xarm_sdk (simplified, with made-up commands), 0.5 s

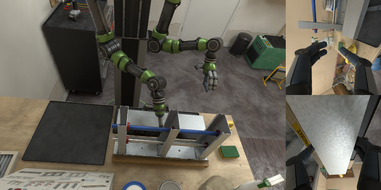R 491 185 996, 2 26 -97, -100 7 0, 90, tips 0 -53 145, 12 55 146, -12 55 147. L 381 431 1157, 88 -6 -47, -47 3 -88, 32, tips 0 25 145, 12 -24 147, -12 -24 147. Base. Camera 984 -19 1801, -64 10 -76, 4 99 10
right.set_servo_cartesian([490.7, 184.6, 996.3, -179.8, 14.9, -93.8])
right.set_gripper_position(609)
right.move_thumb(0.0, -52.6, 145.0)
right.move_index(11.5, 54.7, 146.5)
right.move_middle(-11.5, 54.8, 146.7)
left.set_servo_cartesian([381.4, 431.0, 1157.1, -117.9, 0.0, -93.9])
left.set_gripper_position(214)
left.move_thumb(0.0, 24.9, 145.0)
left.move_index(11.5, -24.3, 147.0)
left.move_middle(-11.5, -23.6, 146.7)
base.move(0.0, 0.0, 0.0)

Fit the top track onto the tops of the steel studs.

right.set_servo_cartesian([496.7, 184.8, 1135.5, -179.8, 15.0, -93.8])
right.set_gripper_position(508)
right.move_thumb(0.0, -2.2, 132.2)
right.move_index(11.5, 10.6, 140.5)
right.move_middle(-11.5, 11.7, 140.8)
left.set_servo_cartesian([381.2, 431.1, 1157.1, -117.9, 0.1, -93.9])
left.move_thumb(0.0, 24.9, 144.9)
left.move_index(11.5, -24.4, 146.9)
left.move_middle(-11.5, -23.5, 146.6)
